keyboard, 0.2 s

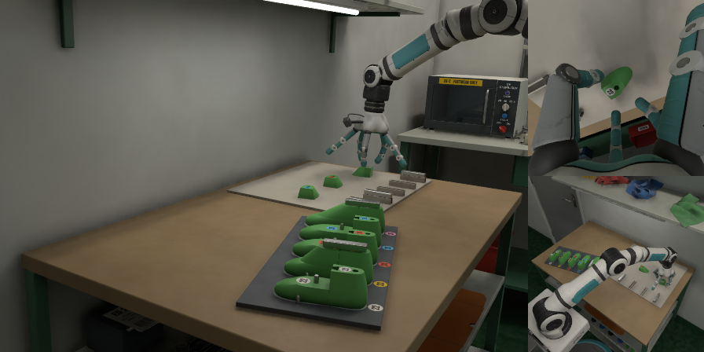R 326 328 1623, -5 100 2, 39 0 92, 68, tips 0 -42 146, 113 -37 129, 24 34 146, -25 34 146, -113 -37 129. Base. Camera 385, 1 23 97, 100 -3 0

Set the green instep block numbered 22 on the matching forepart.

> f2 x1 thumb 0 1 0 middle -1 -1 0 ring 1 -1 0
